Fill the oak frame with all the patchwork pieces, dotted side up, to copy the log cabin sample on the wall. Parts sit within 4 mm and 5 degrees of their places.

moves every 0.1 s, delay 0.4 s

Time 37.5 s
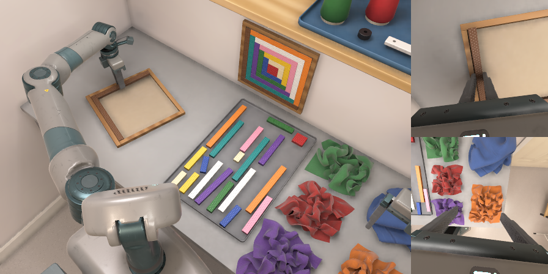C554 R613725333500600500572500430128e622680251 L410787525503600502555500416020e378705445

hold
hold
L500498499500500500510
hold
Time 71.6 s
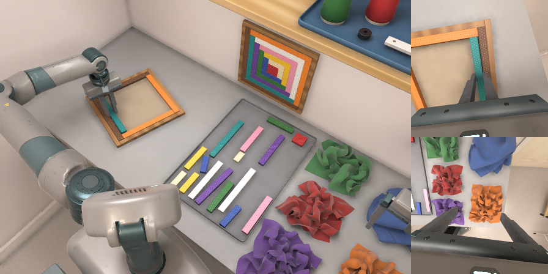C554 R613725333500600500572500430128e622679251 L406787487501600499416500445020e353699424

hold
L499499499500500501510
hold
hold
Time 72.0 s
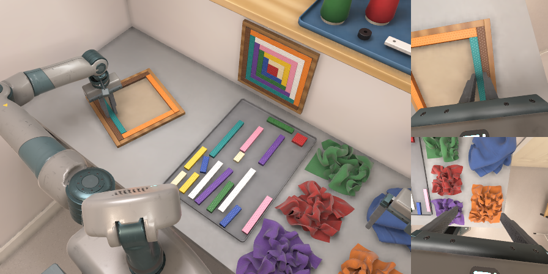C554 R613725333500600500572500430128e622679251 L406788487500600500416500445020e352699424

L500498499
L500493499
L500484499
L505478497500497499500
L514478495500492500500
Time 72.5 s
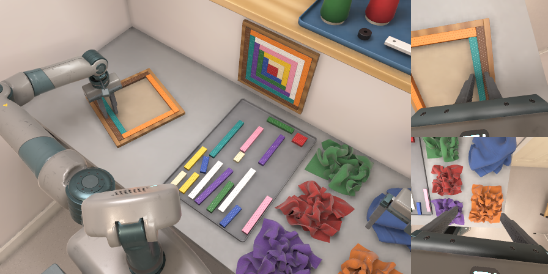C554 R613725333500600500572500430128e622679251 L405788487500600500416500445030e352699424

L530483491500483500500
L549488487500474500500
L564491483500467500500
L574494480500463500500
